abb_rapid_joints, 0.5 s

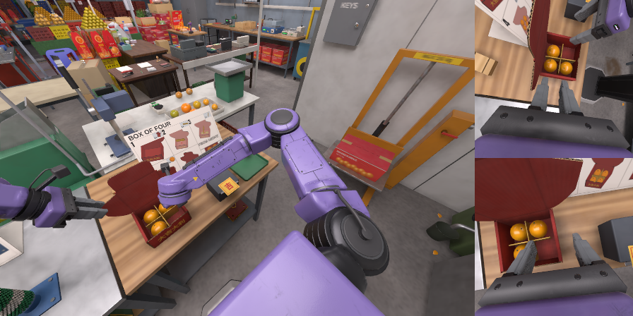R joints 100 32 70 116 35 84 64, 504 -59 939, 50 3 -86, 7 -100 1, 72. L joints 107 51 74 97 99 77 -66, 537 141 1033, 4 -48 -88, -99 -11 1, 24. Torso joints 763. Base. Head -38 46. Camera 114 -50 1480, 54 -43 -72, -62 -79 0
T_ROB_R: MoveAbsJ [100.0,32.4,70.4,116.5,35.4,83.7,64.0], vmax, fine, tool0;
T_ROB_R: g_MoveTo 72.0;
T_ROB_L: MoveAbsJ [107.1,51.0,74.3,97.0,98.9,76.9,-66.3], vmax, fine, tool0;
T_ROB_L: g_MoveTo 24.1;
Set_torso [763.2];
Set_base [0.0,0.0,0.0];
Set_head [-38.2,46.2];

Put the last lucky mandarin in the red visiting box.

T_ROB_R: MoveAbsJ [102.2,55.1,66.4,122.0,35.5,77.2,53.3], vmax, fine, tool0;
T_ROB_L: MoveAbsJ [107.1,51.1,74.3,97.0,98.9,77.0,-66.3], vmax, fine, tool0;
